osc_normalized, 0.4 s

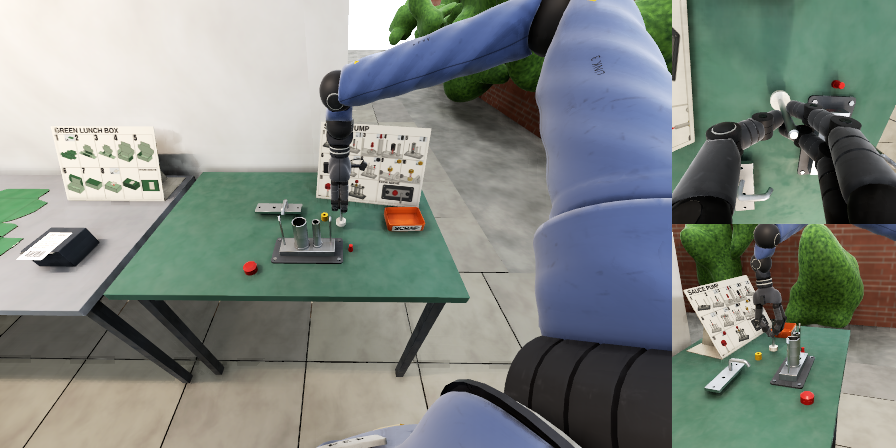R 743 -279 99, -11 4 -99, -93 36 12, 0, tips 0 -11 176, 15 12 178, -15 4 176. Camera 135 -37 608, 69 -26 -67, -36 -93 0

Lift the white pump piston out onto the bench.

[0.005, -0.005, -0.090, 0.000, 0.000, 0.000, 1.00, 0.000, 0.000, 0.000, 0.000, 0.000, 0.000, 0.000, 0.000, 0.000]
